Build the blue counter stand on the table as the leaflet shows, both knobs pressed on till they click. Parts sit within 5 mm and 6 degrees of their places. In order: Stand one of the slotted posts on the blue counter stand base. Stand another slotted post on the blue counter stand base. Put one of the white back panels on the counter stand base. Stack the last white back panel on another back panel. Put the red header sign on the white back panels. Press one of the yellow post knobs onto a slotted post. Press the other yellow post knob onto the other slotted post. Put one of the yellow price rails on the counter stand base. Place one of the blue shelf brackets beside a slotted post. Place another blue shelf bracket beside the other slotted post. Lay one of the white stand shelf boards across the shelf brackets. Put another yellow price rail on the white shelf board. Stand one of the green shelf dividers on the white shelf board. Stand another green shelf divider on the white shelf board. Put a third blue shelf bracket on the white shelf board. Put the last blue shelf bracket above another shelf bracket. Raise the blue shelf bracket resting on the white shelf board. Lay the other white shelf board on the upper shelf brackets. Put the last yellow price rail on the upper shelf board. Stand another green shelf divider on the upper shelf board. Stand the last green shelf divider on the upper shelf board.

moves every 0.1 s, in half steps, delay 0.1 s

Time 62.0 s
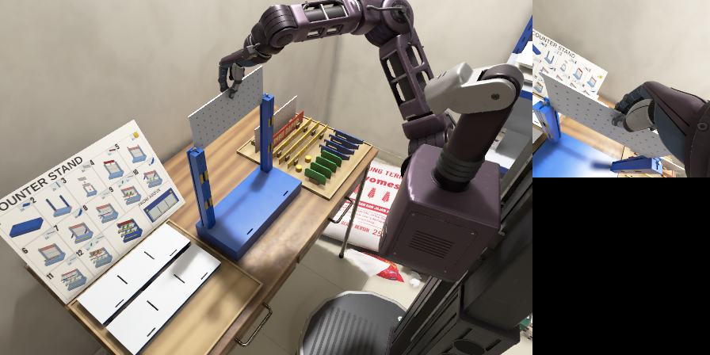C546 R481616433483597481422499562000t512534605i520545605m505546606r492535550l482534545e571580451

R501582498e495518515
R502588496e488528521
R502588496e483540528
R501588498e482542525
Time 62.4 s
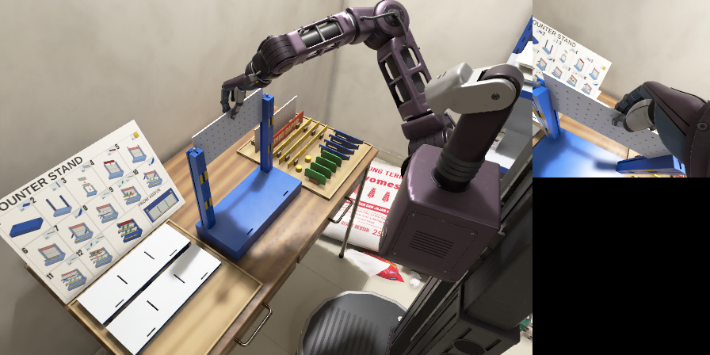C546 R481632433483597481422498562000t512534605i520545605m505546606r492535550l482534545e569584454

R501588498t502508498i499496499e480540520
R501588498e479550523
R502586496e479554523
R501586498
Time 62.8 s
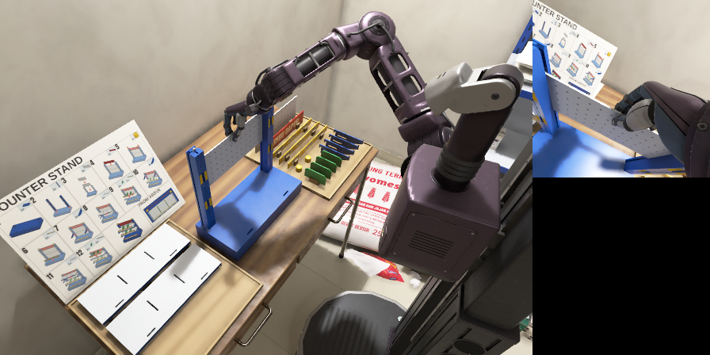C546 R481650433483597481422498562000t513534605i520545606m505546606r492535550l482534545e565593459

R501588498
R501584498
R502580496e482560516
R502562496e487554514
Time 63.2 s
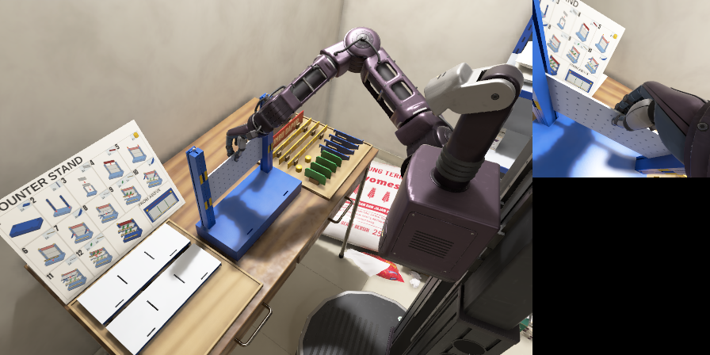C546 R481668433483597481422499562000t513534605i520545606m505546606r492535550l482534545e561603462

R501546498e491538509
R501528498
R502518496
R502512496
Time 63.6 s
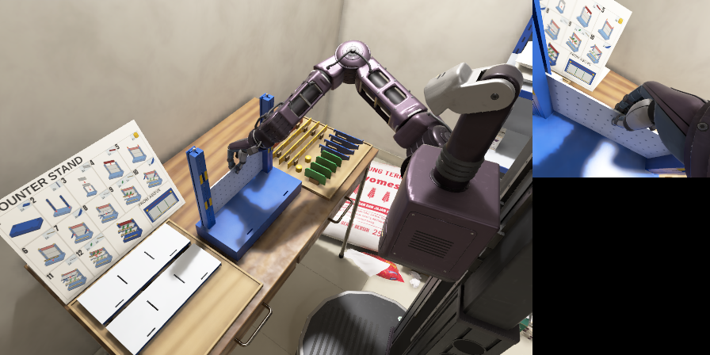C546 R481679434483597481422498562000t513534605i520545606m505546606r492535550l482534545e558611464

R501508498
hold
hold
hold
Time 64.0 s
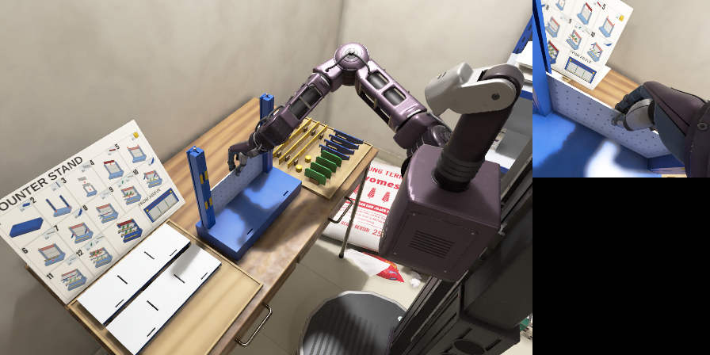C546 R481680434483597481422498562000t513533605i520545606m505546606r492535550l482534545e558613464

R501500498t501504499i499498499m500498499
R501498498t500501500i500501500m500500501
Rt500498500i500502500m500502500
Rt500496500i500504500m500504500
Rt500491499i500508500m500508499r500500501l500500501
Rt500493499i500506499m500506499r500499503l500499502
Rt500496500i500503500m500503500r500499504l501499503
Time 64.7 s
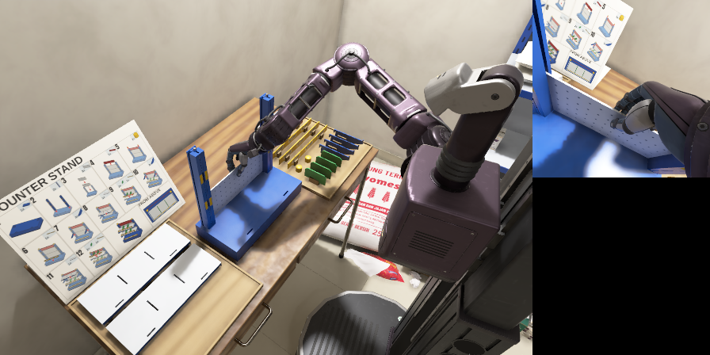C546 R481680434483597481422498562011t513528605i520551606m505552605r492535550l482534546e558612464

Rt500499500r500499504l501499503
R500496496r500500502
R500492496t500501500r500500502
R501480498l500500501
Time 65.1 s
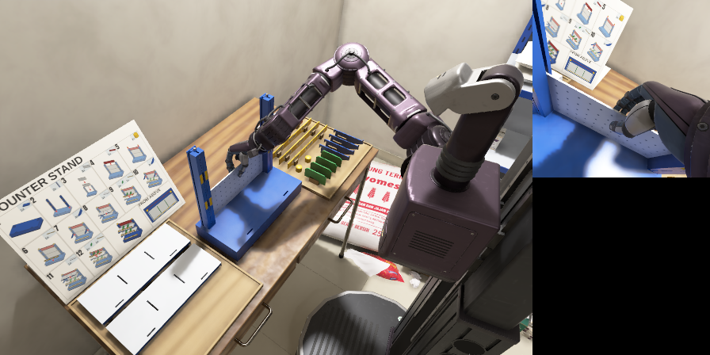C546 R481680433483597481422498562015t513525605i520553606m505553606r492534554l482533549e558612464

R501466498
R497456503
R490456508
R478450525e509472495
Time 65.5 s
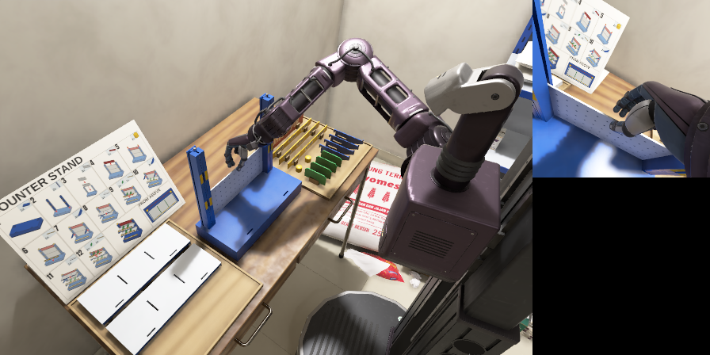C546 R481673434483597481422498562014t513526605i520553606m505553606r492534555l482533550e559609464

R465436543498500499500
R459428561
R462428575
R470438590500500500500
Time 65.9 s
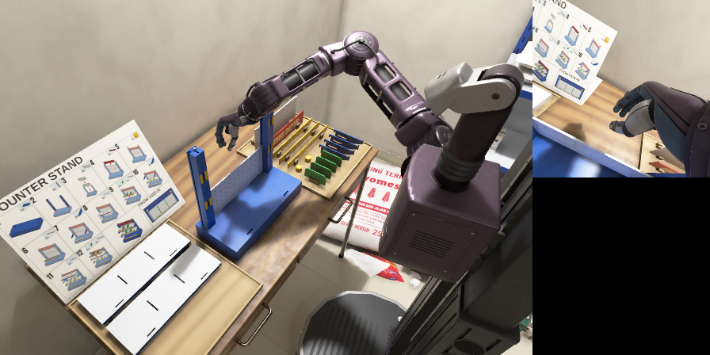C546 R474661444483597480422500562014t513526605i520553606m505553606r492534555l482533550e561604463

R483454600498500499500
R502476606
R521496608e531518523
R539512603501500498500
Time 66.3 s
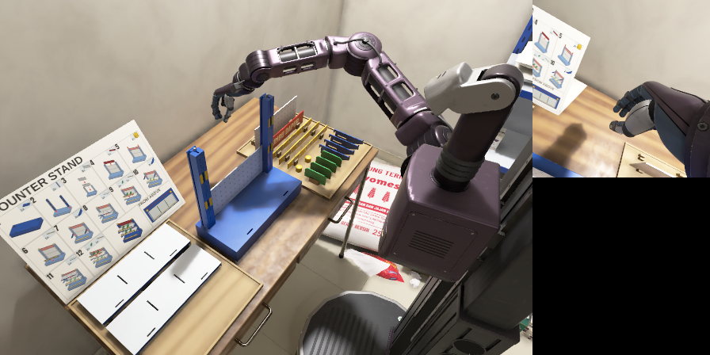C546 R471653465484596478422501562014t513526605i520553606m505553606r492534555l482533550e564606466

R552522598
R559532593500500500500
R566536587
R570538582
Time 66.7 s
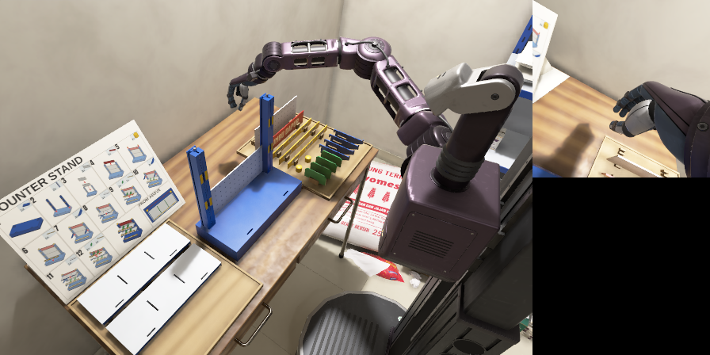C546 R482658485484596478421501562014t513526605i520553606m505553606r492534555l482533550e573612472

R574540579e558528522
R575540578500502500500
R576542574
R575542571
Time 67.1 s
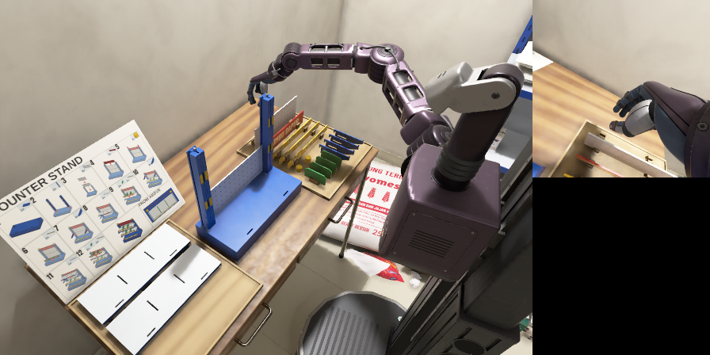C546 R497667502484596478422502562014t513526605i520553606m505553606r492534555l482533550e585618476

R576540569
R566538558
R547534541
R529528524
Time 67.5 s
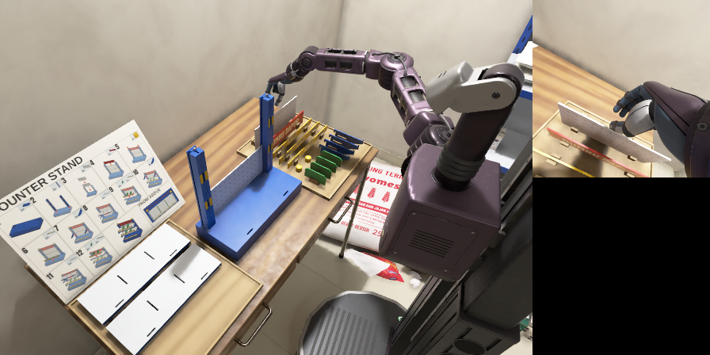C546 R510674514484596478422502562014t513526605i520553606m505553606r492534555l482533550e594625478

R511520509
R502514501499500502500
R499508497
R500506496
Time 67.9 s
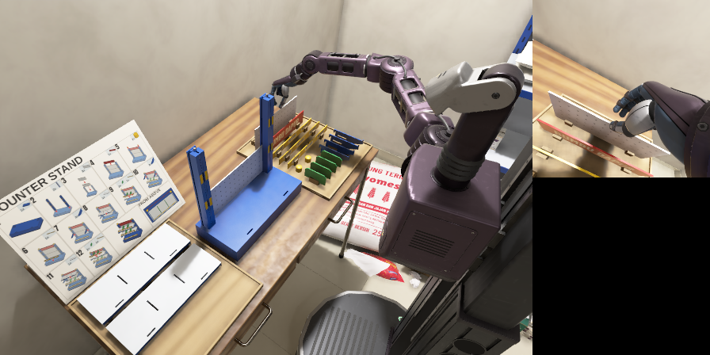C546 R513680518484596477422501562014t513526605i520553606m505553606r492534555l482533550e595628479

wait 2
R501498498
hold
R501500498
R501514498
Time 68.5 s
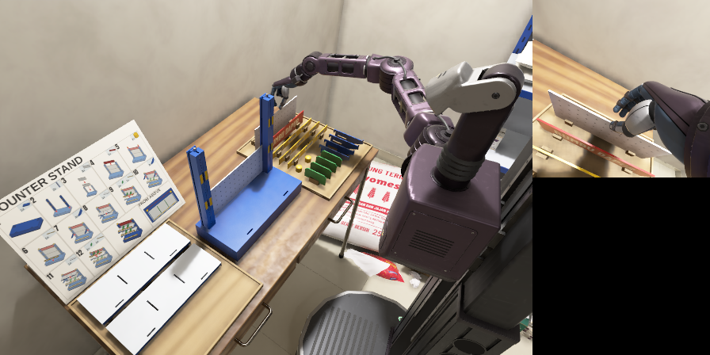C546 R513680518483596477422501562014t513526605i520553606m505553606r492534555l482533550e595628479

R499528497501500498500
R499534497
R501532498e492506499
R502528496
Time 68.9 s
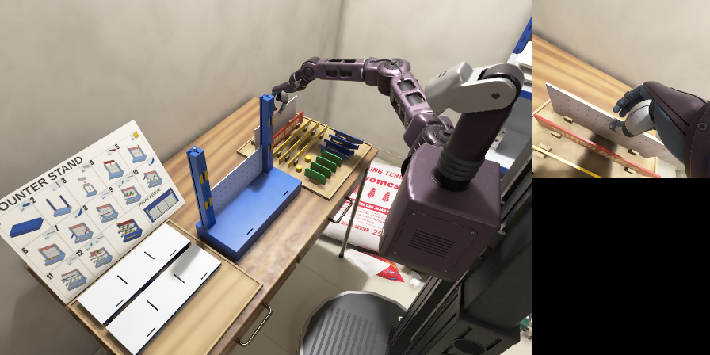C546 R513686518484596478422502562014t513526605i520553606m505553606r492534555l482533550e594630479

R502522496
R502516496
R499508497
R499504497
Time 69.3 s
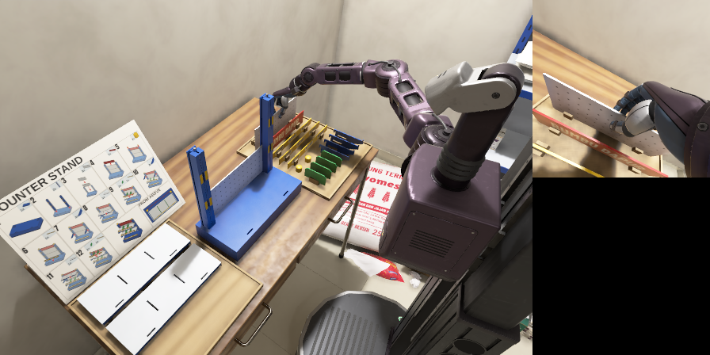C546 R513690518484596478422502562014t513526605i520553606m505553606r492534555l482533550e593631479

hold
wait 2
Rt500506500i500494500m500494500
hold
Rt500506500i500493500m500494500
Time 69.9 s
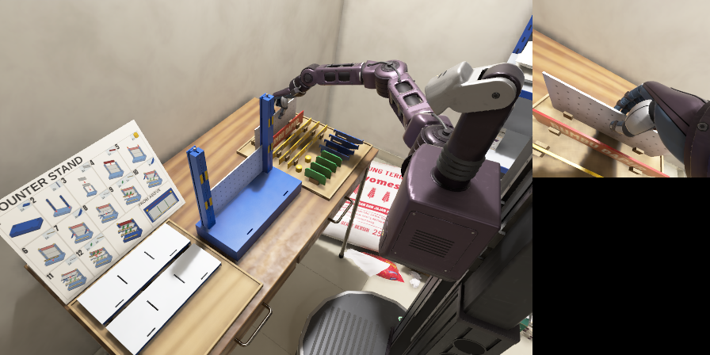C546 R513691518484596478422502562012t513527605i520552606m505552606r492534555l482533550e593631479

Rt500506499i500493499m500494499
R501494498t500506499m500494499
R501488498t500505498i499497499m500498499r500500499
R501478498t501508497r500500497l500500498
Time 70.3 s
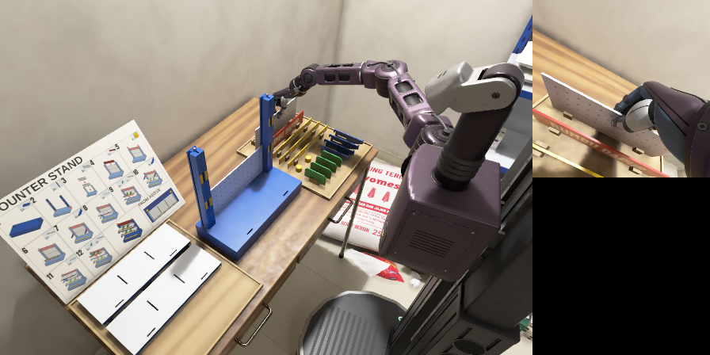C546 R513691518484596478422502562000t513532605i521545606m505546606r492534555l482533550e593631479

R500470496
R500466496t501507498m499498499
R500470496t501505498i499496498m499497498r500500498l501500498
R501478498
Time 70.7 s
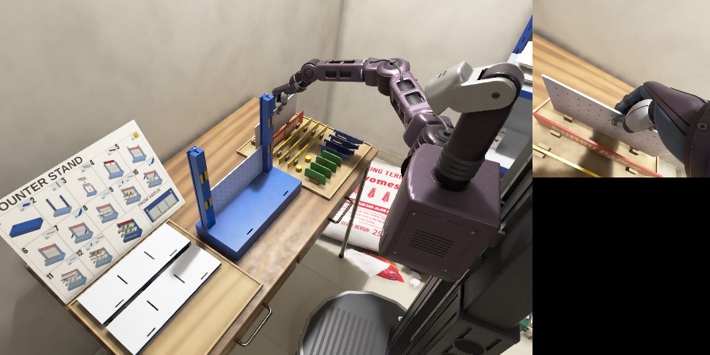C546 R513686518484596478422502562000t513534604i520545606m505546606r492534553l482533548e594629479

R501486498
R501492498t501506498i499497499r500501498l500501499
hold
hold
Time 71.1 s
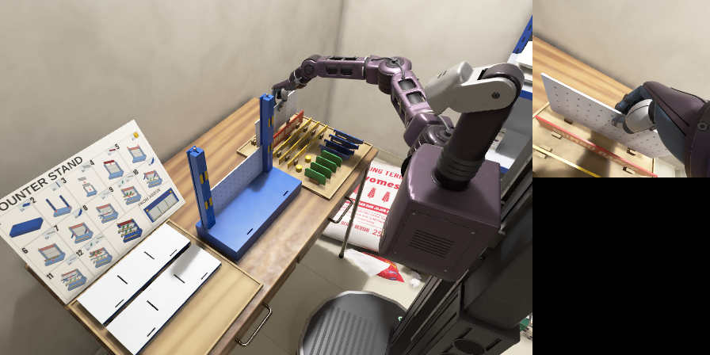C546 R513683518484596478422502562000t512533604i520545605m505546605r492534551l483533546e594629479

hold
R502490496
R500480496
R497466488
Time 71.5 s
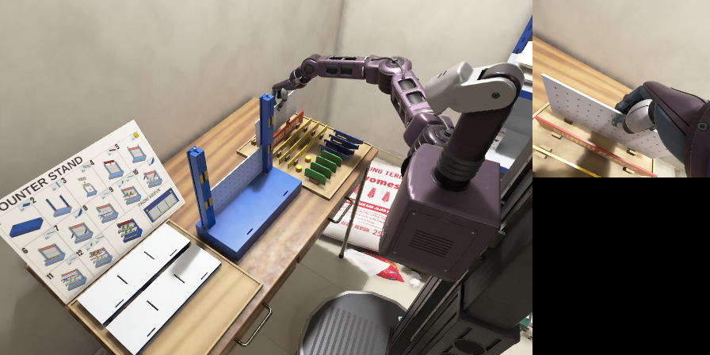C546 R513682518484596478422502562000t512533604i520545605m505546605r492535550l482534546e595628479

R491454476
R481440454
R472432435502500501500e506462496
R465426423503500499500e498460495
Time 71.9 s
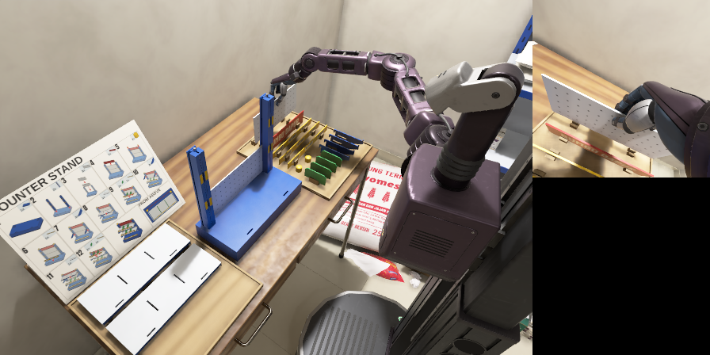C546 R511674514484596478422502562000t512533604i520545605m505546605r492535550l482534546e596625479

R459424420e487464494
R458424422e479464493
R458424424503500499500
R459420425
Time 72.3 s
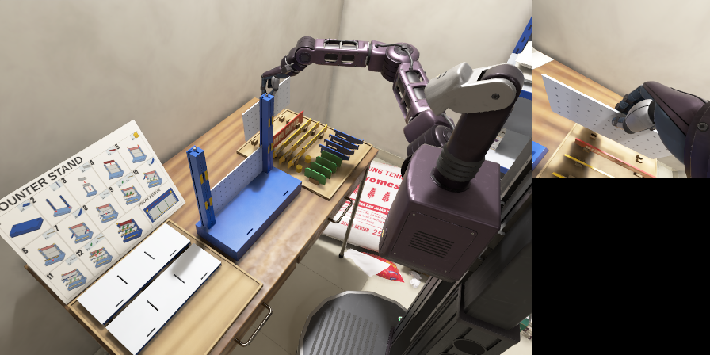C546 R503659498484597479422501563000t512533604i520545605m505546605r492535550l482534546e594617477

R460418427502502501500
R463416431
R465414432501500498500
R468414431501500498500e462446472
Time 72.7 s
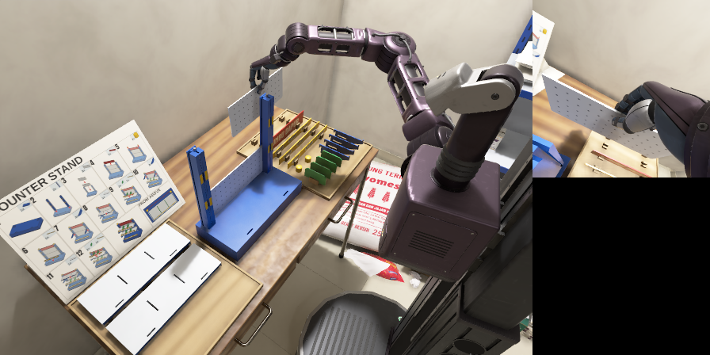C546 R495643484484597481423500564000t512533604i520545605m505546605r492535550l482534546e588609474

R469414429e464444468
R471414423502500501500
R474418422503500499500
R476424417
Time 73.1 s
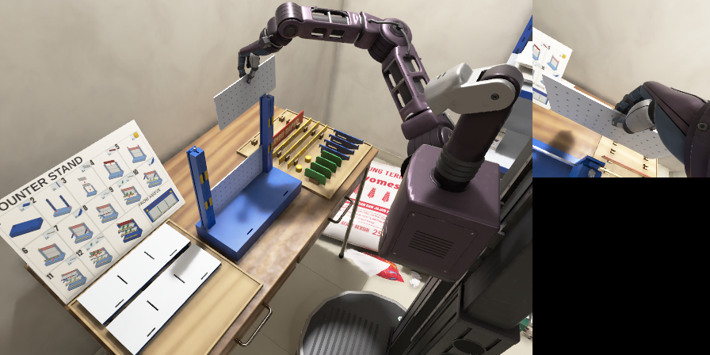C546 R488625470485597481423500564000t512533604i520545605m505546605r492535550l482534546e580598468

R479430411e469442451
R481436406502500501500e475434443
R483442402e479432436
R484452403503502499500e478446437
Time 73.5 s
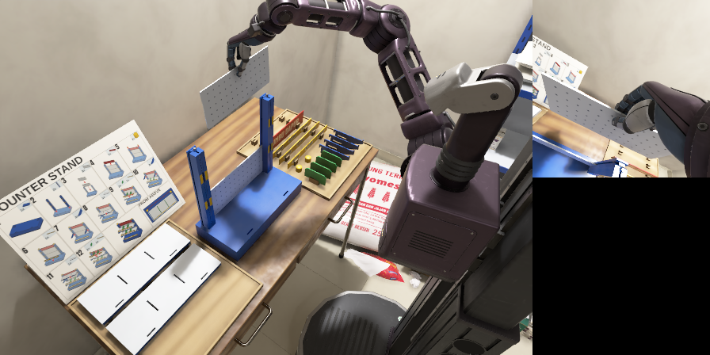C546 R484613455486597482423500564000t512533604i520545605m505546605r492535550l482534546e573586458

R486464410e476462445
R490480430e482478463
R493492453
R498504475
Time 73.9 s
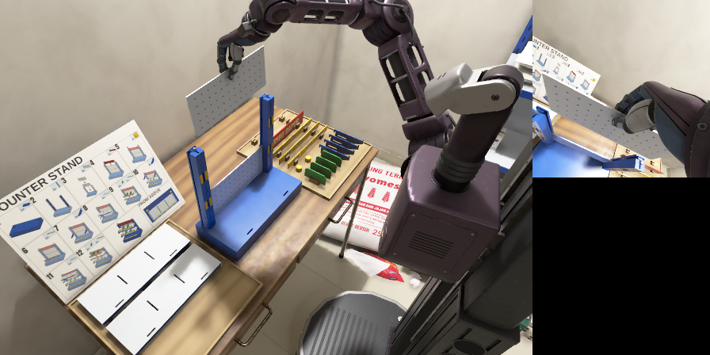C546 R481604435486598484424499565000t512533604i520545605m505546605r492535550l482534546e569577447

R500510489
R502510496
R501508498
hold
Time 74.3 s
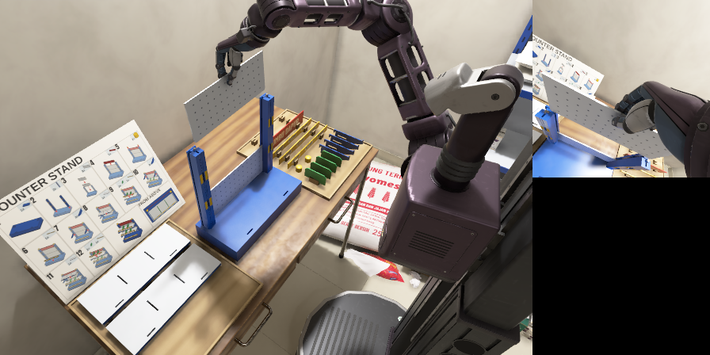C546 R481605432486598484424499565000t512533604i520545605m505546605r492535550l482534546e568577446

hold
hold
R499502497504498502500
R498504499505496502500
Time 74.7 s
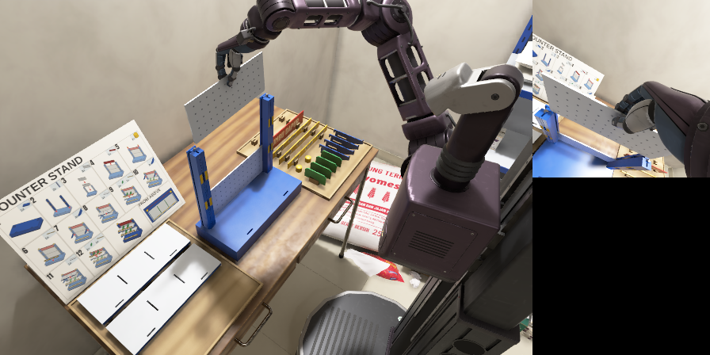C546 R480606432486598484424499564000t512533604i520545605m505546605r492535550l482534546e568577447

R499508497
R500510496504498500500t500506499m501498500l500500499
R500512496
R500516496503500499500
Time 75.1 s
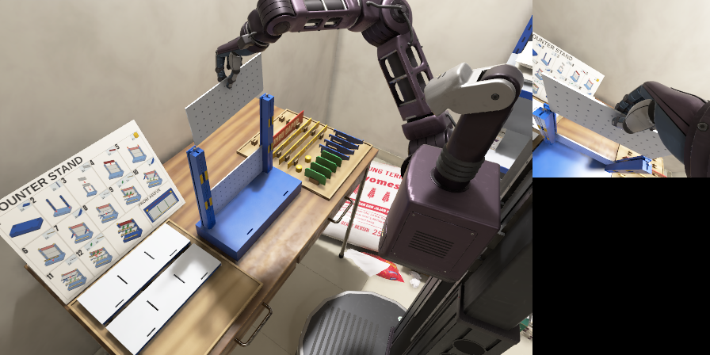C546 R480608432485598486422497563000t512533604i520545605m505546605r492535550l482534546e568578447

R500516496
R500514496
R500512496
R499510493497500501500m499497498
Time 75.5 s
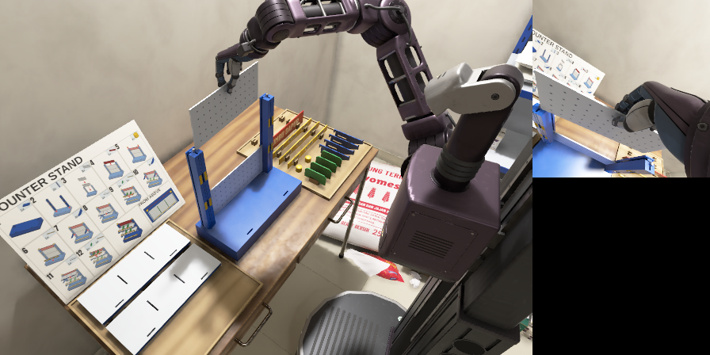C546 R480611432486598487422497563000t511533605i520545605m506546606r492535550l482534545e568578448

R500510496496500505500
R503510499493500506500t503506498
R506512505493500506500
R506510505493500506500
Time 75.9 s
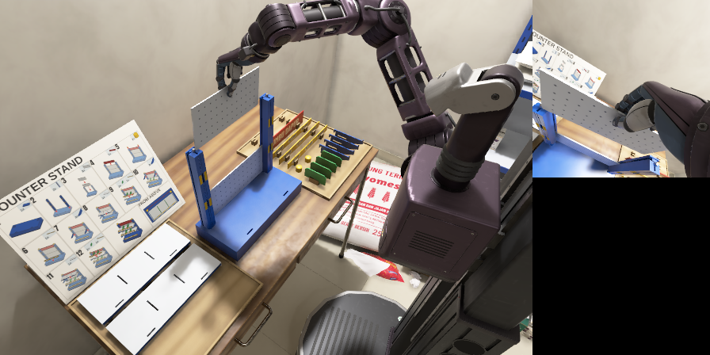C546 R480613432483597485422497563000t511533605i520544605m505546605r492535550l482534545e569579450

R504506502
R503502499497500501500
hold
hold
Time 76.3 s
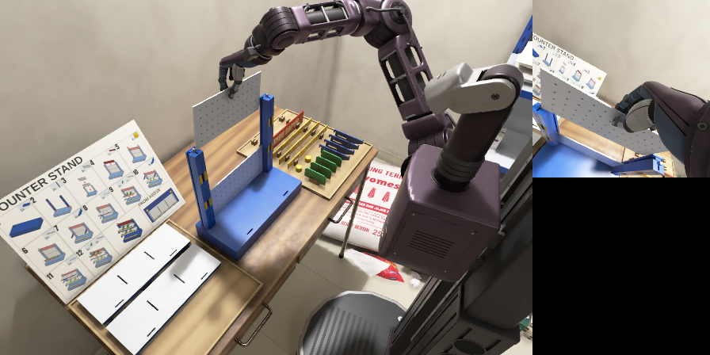C546 R481615433481596481423497563000t511533605i520545605m505546605r492535550l482534545e570581452

hold
hold
R501490498
R499480497e502490490
